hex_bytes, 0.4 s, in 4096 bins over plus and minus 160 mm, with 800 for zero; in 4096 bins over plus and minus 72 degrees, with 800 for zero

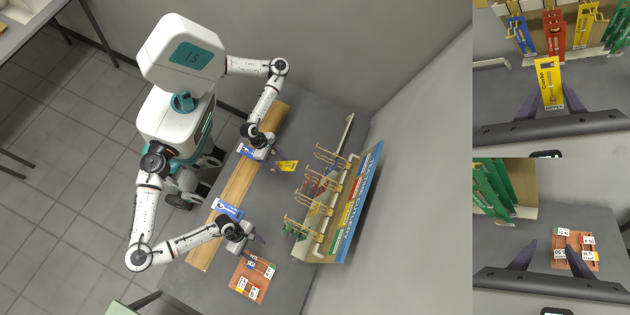R 153 1204 39, 55 77 -32, -51 0 -86, 73. L 274 1174 414, 65 69 -32, -45 1 -89, 55. Base. Camera 1311, 5 93 35, 100 -5 0

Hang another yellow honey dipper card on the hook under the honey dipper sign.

9EB985B3A7F47038126D4962B6B85D7FA9CA800974800800800
